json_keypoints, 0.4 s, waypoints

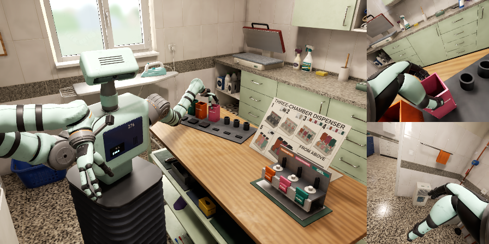R 349 -260 339, 43 19 -88, 59 -80 11, 81, tips 13 -10 103, 18 89 104, 3 90 105. L -26 818 109, 35 0 -94, 0 -100 0, 48, tips 15 -7 104, 18 -68 105, 4 -68 105. Base. Camera 853 -536 760, -59 69 -43, 77 64 -3
{"right": {"points": [297.0, -283.5, 445.1, 319.1, -219.7, 333.8, 378.1, -300.4, 344.8], "thumb": [12.6, -10.3, 103.3], "index": [17.8, 89.0, 104.3], "middle": [3.4, 89.6, 105.3]}, "left": {"points": [-67.3, 817.8, 221.7, -25.8, 783.8, 109.1, -25.6, 851.9, 109.2], "thumb": [14.8, -7.1, 104.1], "index": [17.7, -67.8, 104.7], "middle": [3.5, -67.7, 105.1]}, "base": [0.0, 0.0, 0.000]}

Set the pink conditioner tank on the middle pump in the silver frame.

{"right": {"points": [297.1, -283.7, 445.0, 319.2, -219.8, 333.8, 378.2, -300.6, 344.7]}, "left": {"points": [-66.8, 817.8, 230.9, -25.3, 791.6, 118.3, -25.1, 844.2, 118.4], "thumb": [14.8, -21.1, 103.1], "index": [17.3, -63.4, 105.8], "middle": [3.6, -62.4, 104.4]}, "base": [0.1, -0.1, 0.000]}
